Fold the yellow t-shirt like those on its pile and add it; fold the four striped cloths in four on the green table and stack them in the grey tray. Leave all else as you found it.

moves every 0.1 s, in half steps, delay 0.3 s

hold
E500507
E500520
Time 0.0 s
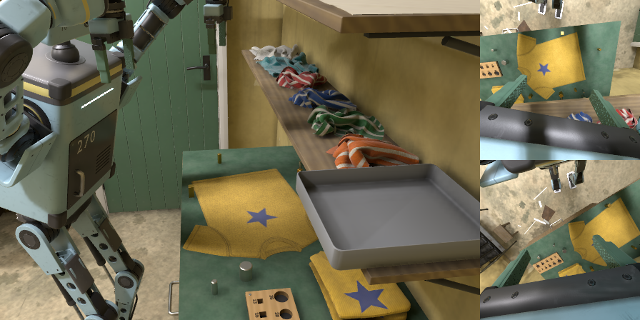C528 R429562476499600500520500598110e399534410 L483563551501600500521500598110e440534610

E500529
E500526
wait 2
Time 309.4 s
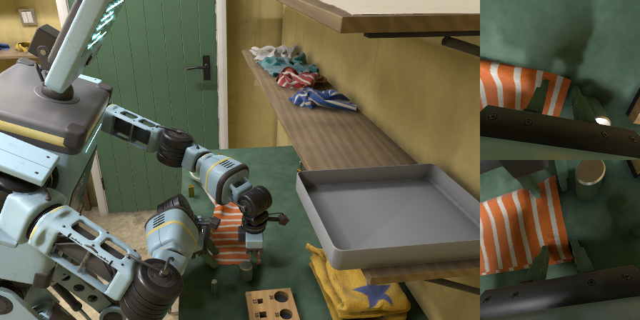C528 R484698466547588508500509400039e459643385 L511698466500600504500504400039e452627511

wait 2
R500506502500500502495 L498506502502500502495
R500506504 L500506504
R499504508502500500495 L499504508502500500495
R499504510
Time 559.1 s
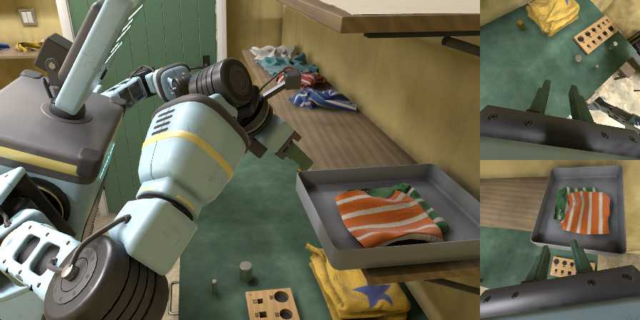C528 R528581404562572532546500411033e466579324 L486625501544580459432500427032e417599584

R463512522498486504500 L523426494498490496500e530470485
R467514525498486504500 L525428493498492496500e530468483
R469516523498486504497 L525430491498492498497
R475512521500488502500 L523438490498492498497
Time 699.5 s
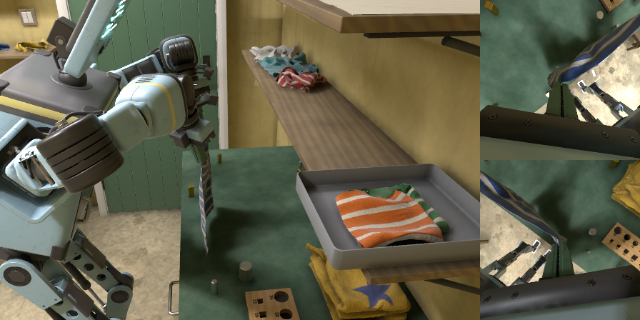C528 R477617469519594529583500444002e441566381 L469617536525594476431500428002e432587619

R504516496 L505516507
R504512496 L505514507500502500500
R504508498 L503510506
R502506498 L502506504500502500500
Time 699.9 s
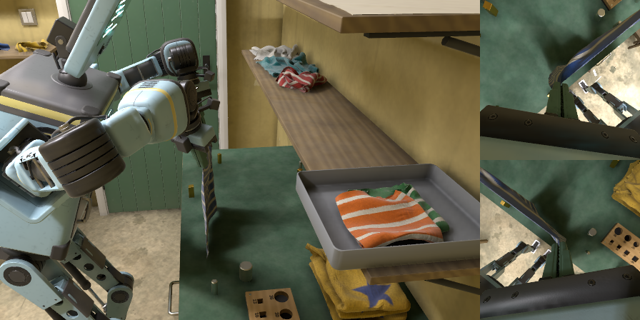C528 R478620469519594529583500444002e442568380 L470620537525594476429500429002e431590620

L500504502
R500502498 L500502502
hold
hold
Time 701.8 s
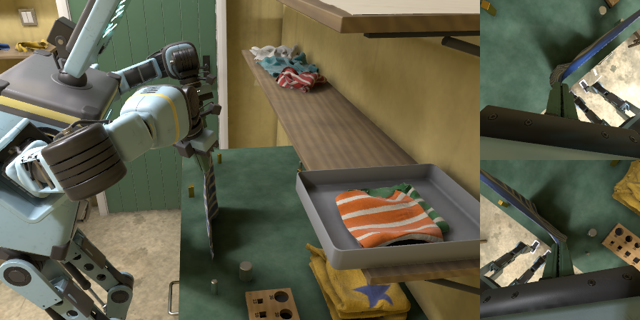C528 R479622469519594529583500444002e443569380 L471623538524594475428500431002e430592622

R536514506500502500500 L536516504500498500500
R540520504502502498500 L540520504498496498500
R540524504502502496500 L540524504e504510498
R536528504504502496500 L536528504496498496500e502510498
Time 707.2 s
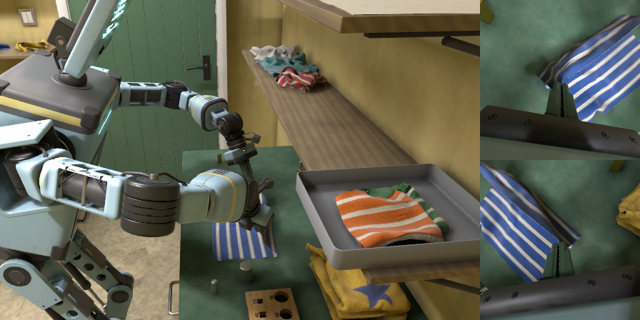C528 R515676474525588541585500447002e461598393 L510677542534588466429500429002e436620614

R454520495494486503500 L458518495507510507500
R454526495491486505500 L456526495507510507500
R456524497491486505500 L458522495507510507500
R454524497491486505500 L460522496507510507500
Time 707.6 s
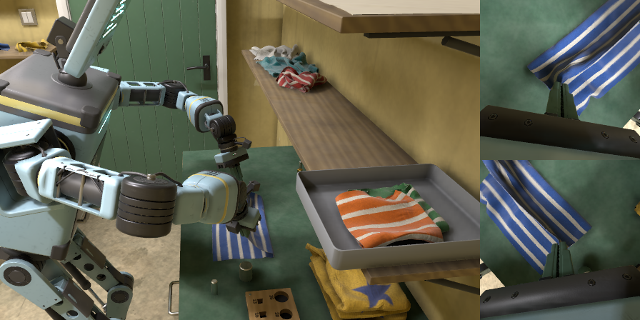C528 R505680473519591538590500456002e460597391 L500680541527591469424500435002e435620615

R456524497492486503500 L460524496507508507500
R462522498492488503500 L466522496508506505500
R468520498494492503500 L472518497506506505500
R476514497496494502500 L478514498504506504500
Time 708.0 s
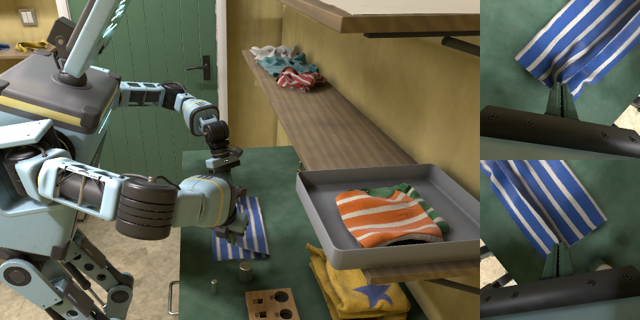C528 R494685472512593534594500466002e460598391 L491685540520594472420500440002e434622616

R484510498498496502500 L484510498504504502500
L492506499
R498502500498498500500
Re502492502
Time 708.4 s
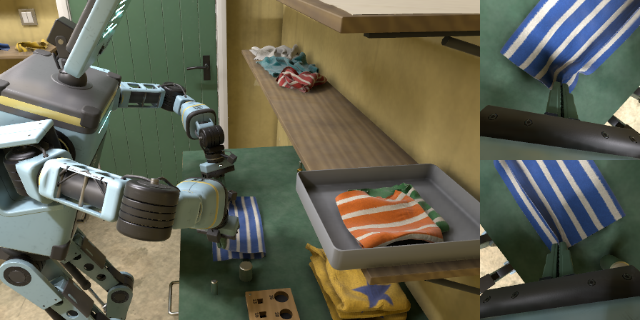C528 R488689471509595530596500471002e461599391 L485689539516595475417500443002e433623616

Le504492500
hold
hold
hold
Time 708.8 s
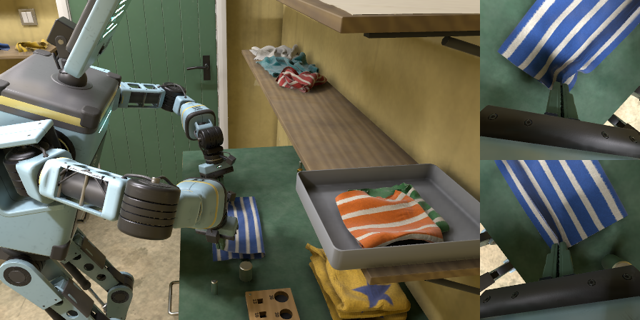C528 R488689471508595529596500472002e461599392 L485690539516596476417500444002e434623616

hold
R498502500 L498502500
R496506500 L496504500
R494510499500498500500 L494508499502500502500
R492512499 L492510499502502502500
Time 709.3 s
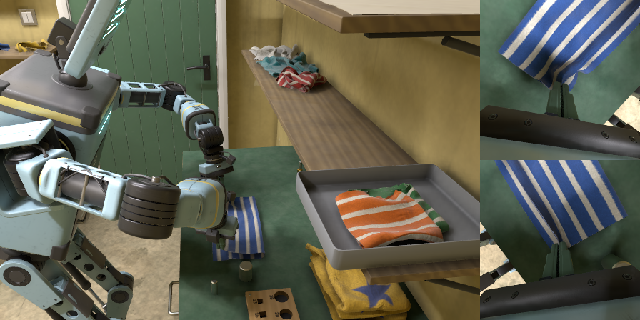C528 R488689471508595529596500472002e461599392 L485690539516596476417500444002e434622616

R490514499500498500500 L488512499502502500500
R488516499500498500500 L486512498502502500500
R486516498500498500500 L486514498504502502500
R486516498498496500500 L486514498
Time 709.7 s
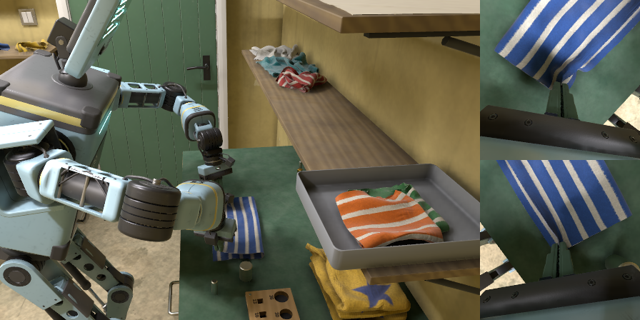C528 R486691471508595529596500473002e461600392 L483692539515596477417500444002e434623615

R490514499 L488514499502502502500
R492512499 L490512501
R494510499e495518493 L492508501502500502500
R496508500500498500500e495520491 L494504499
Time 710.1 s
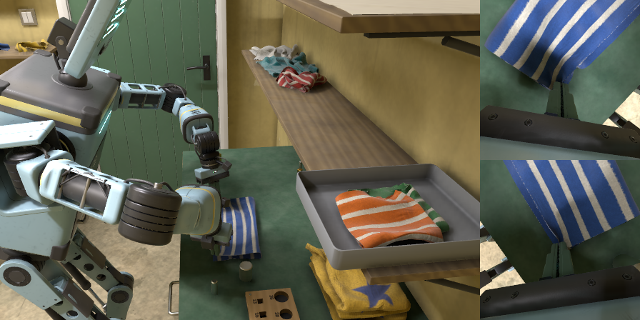C528 R484695471508596529597500475002e461602392 L480694539514597479417500445002e434624615

R498504500e497510494
hold
hold
hold
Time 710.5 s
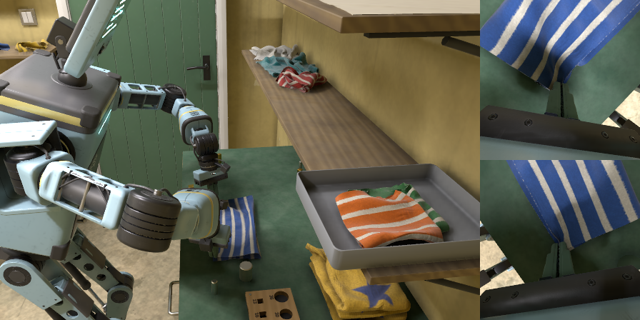C528 R482697471507596529597500476002e460605391 L479696539513597479416499445002e434625615

hold
hold
R500500500500500500510 L500500500500500500510
R500500500500500500508 L500500500500500500508
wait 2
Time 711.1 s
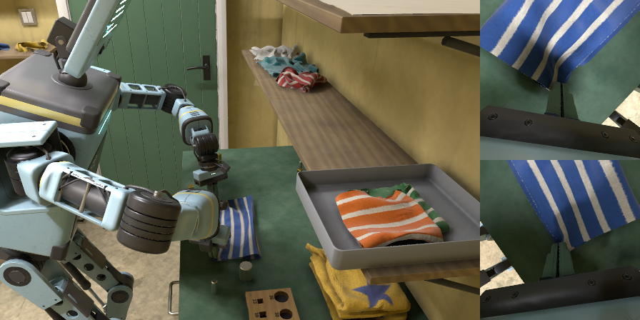C528 R482697471507596529597500476002e460605391 L479696539513597479416499445002e434625615

R500500500500500500511 L500500500500500500510
hold
hold
hold
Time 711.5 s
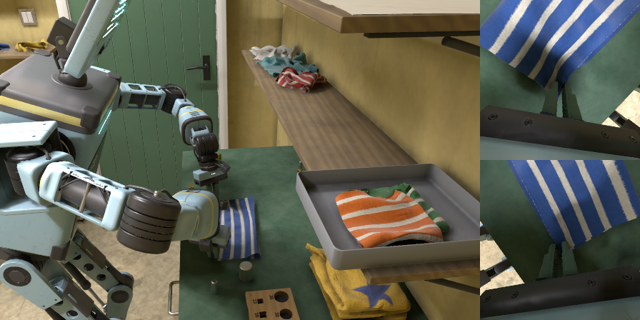C528 R482697471507596529597500476009e460605391 L479696539513597479416499445010e434625615

R500500500500500500506 L500500500500500500506
hold
hold
hold
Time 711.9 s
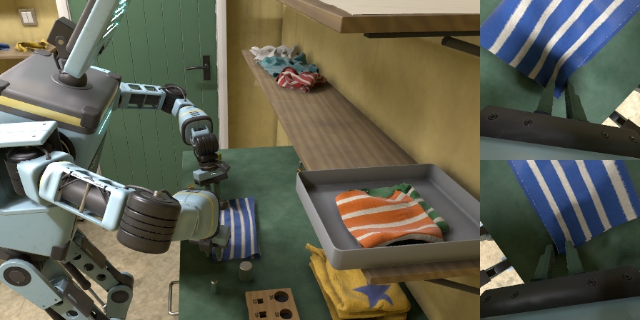C528 R482697471507596529597500476020e460605391 L479696539513597479416499445020e434625615

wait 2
R500492500 L500492500
R500482500500500500503 L500484500500500500503
R500474500500504500500 L500474500502498500500
R500472500502510500500 L500470500502494500500
R502474500502518498500 L502470500502486502500
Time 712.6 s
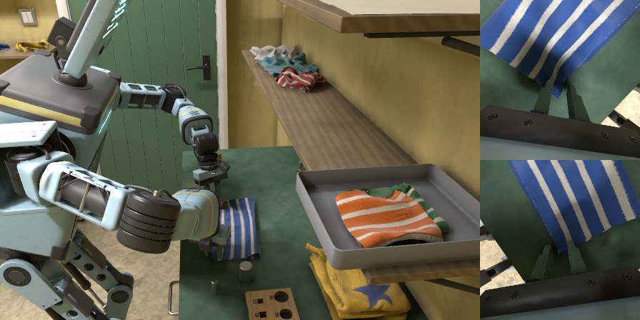C528 R482696471507596529597500476026e460605391 L479695539513597479416499445027e434625615

R502476500502526498500 L504472500504478504500
R502476502504530498500 L506472499504476504500
R502478502504530496503e495494491 L506474497504476504500
R502480504504530496500e496496496 L509476495506478505500
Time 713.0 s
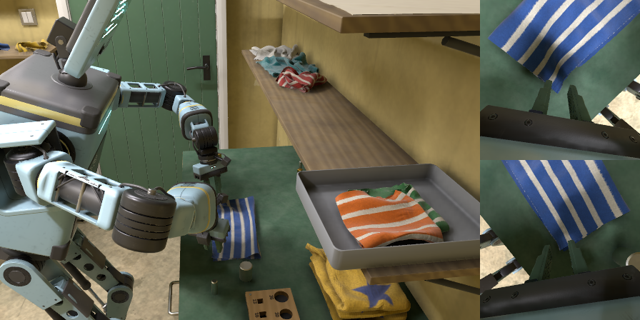C528 R483690471511595529594499466029e459603389 L479689539513597482421499439029e434622615

R500482504504530496500e496500496 L513476495505478507500
R500486502504530498500e498502498 L515478494503476506500
R500488502504528498500 L515484492504476504503
R500488504504528496500 L519484492506476505500
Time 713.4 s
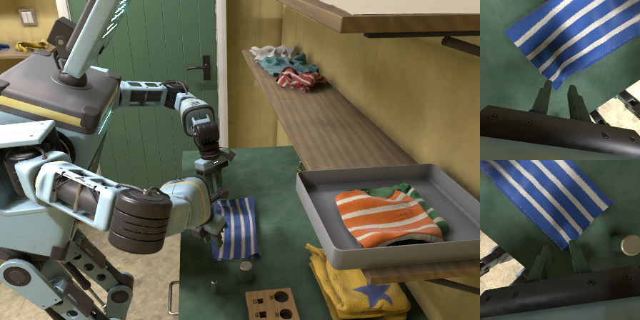C528 R483685471520594528584498445032e458602387 L481683538512598487433499426029e437620613

R497490506504530496503 L521486490506478505500
R497492506504530498500 L521490488504478504500
R497494506502530498500 L521492488504478504500
R498496504502526496500 L521494488504480504500
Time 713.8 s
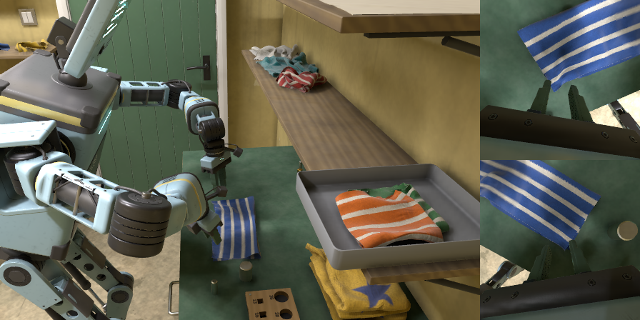C528 R483682472528592526569499428032e457603386 L484679536510599493448499415032e441618609

R498498504502520498500e507504509 L519496490504484502500
R498498504502514498500 L515498494502488502500
R498498504502510498500 L511500495502490500500
R500500502500506500500
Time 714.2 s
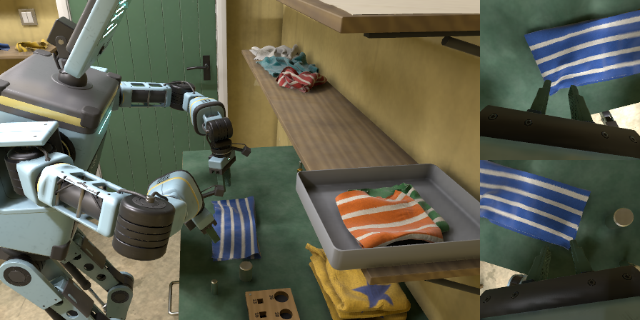C528 R482681473535591521553500415035e459606388 L489677534507600496462499407032e445617603

R500500500
R500500500500500500500 L500500500
hold
hold
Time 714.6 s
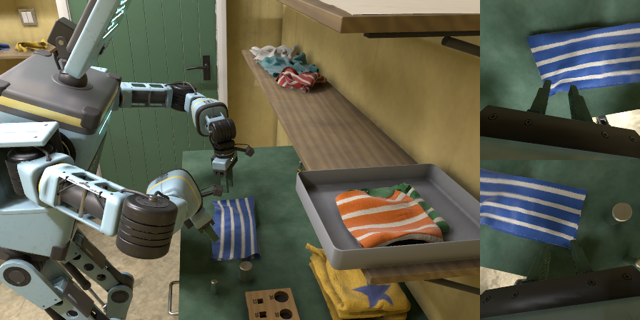C528 R482681474537591520547500412035e460606390 L491677533507600498468501405032e447617600

R500500502 B500499500
R499500506 B500497500
R499500510 B500494500
R498502514 B500492500
R498502516 B500491500
R498500520 B500490500
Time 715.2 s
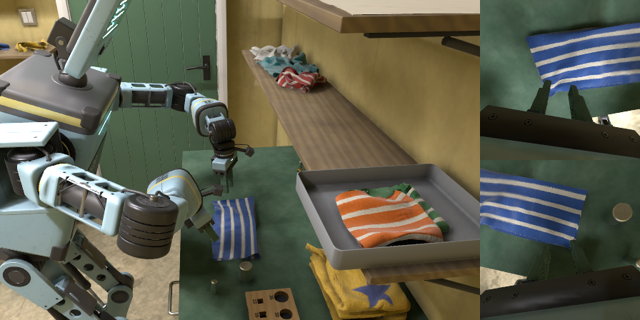C528 R482681474537591520547500412035e460607390 L491677532507600498467501405032e447617599

R497500526 B500488500
R497500528e515498528 B500487500
R497500528e515496530 B500486500
R497500530 B500485500
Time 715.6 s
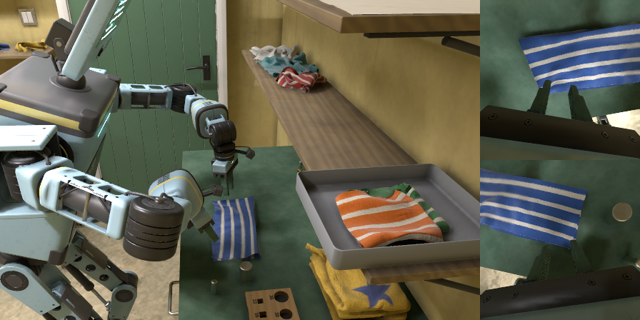C528 R482681474537591520547500412035e462607389 L491677528507600498467501405032e447617595

R497500530 B500484500
R497500530 B500484501
R496500532 B500484501
R496500532 B500485500
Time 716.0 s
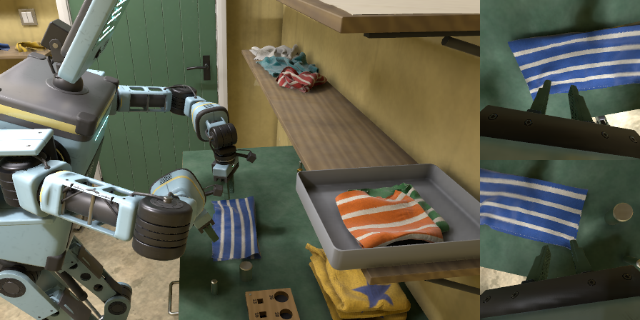C528 R482681474537591520547500412035e466607390 L492677522507600498467501405032e448617589

R497500530 B500486500
R495500526e509498527 B500487500
R497500524 B500488500
R498500522 B500489500
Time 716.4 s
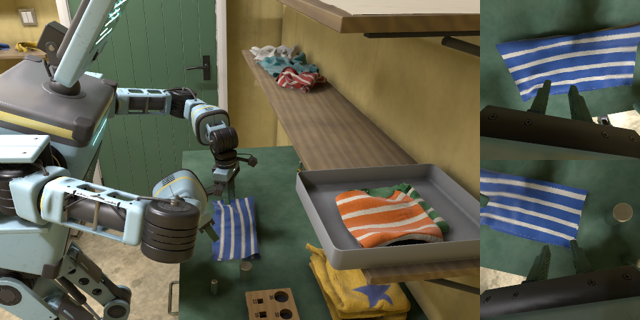C528 R482681474537591520547500412035e470609390 L493677515507600498468501405032e449617582

R498500518 B500491500
R498500514 B500493500
R499500510 B500495500
R499500506 B500497500
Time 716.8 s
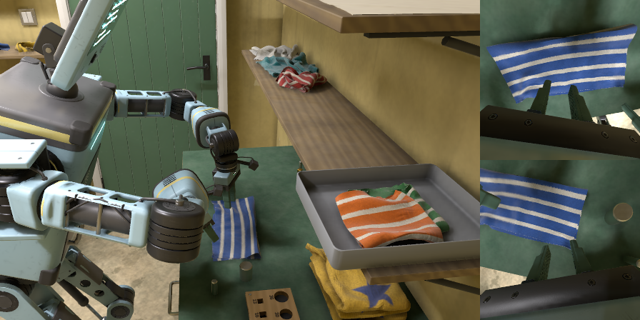C528 R482681474537591520547500412035e472609390 L493677510507600498468501405032e449617577

R500500504
hold
hold
hold
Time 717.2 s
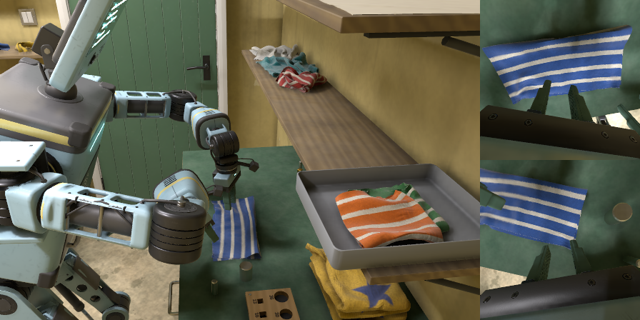C528 R482681474537591520547500412035e473610390 L494677508507600498468501405032e450617575

hold
R500502498502504500500 L508500499500496500500
R498506498502508500503 L519500496500492502500
R498510496502514498500 L529502491500488502500
R499510494504518498500 L536502488500484502503
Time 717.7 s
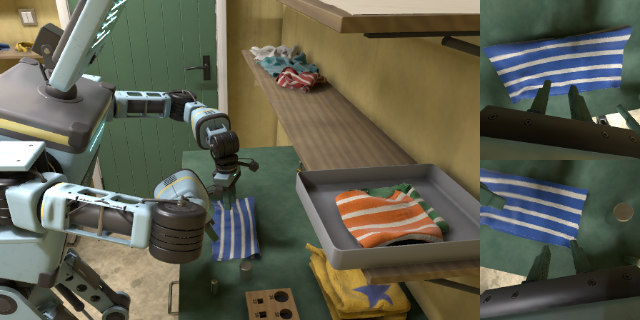C528 R482681474537591520547500412035e473610390 L494677508507600498468501405032e450617575

R499512492506522499500 L538504482502478504500
R501514492508526499500 L541506472502476504500
R501514492506526499500 L537510462500478504500
R503512492504522498500e500514504 L529512455500480504500
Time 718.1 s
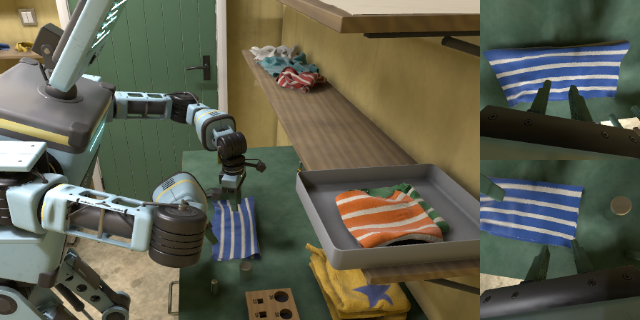C528 R481683473540590518538502408038e473612390 L499678506506600499476500403034e452617570

R503512494504518498500e500510504 L522516450500482502500
R503510494504518500500 L518520446500484502500
R504508496504516500500 L514522443502486502500
R506508499502514498500 L511524443502488502500
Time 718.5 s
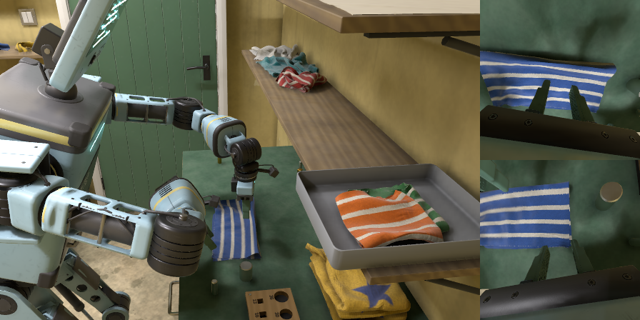C528 R482686471544589515521506402038e472617390 L507680499502600500493500400035e456619558

R504510496502510498500 L509524443500492500500
R504510498 L506522444
R506510499500502500500 L504520450
R506508499 L501516458
